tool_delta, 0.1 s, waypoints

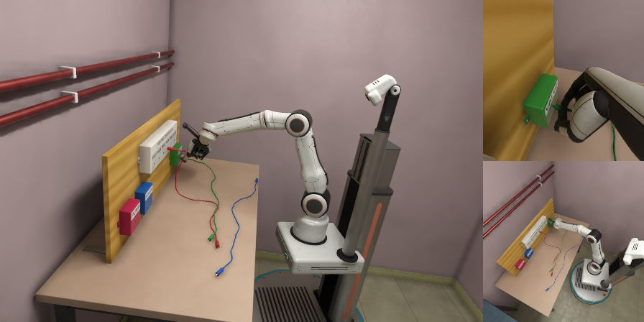R -225 665 1616, -50 86 5, 12 1 99, 0, tips 25 51 154, 26 78 156, 9 64 89, -15 61 80, -31 59 73. Base. Camera 757, 4 37 93, 99 -12 0

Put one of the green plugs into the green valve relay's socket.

R502499501500501499501t504524487i505478486m500500500r501500500l501500500 B500500500
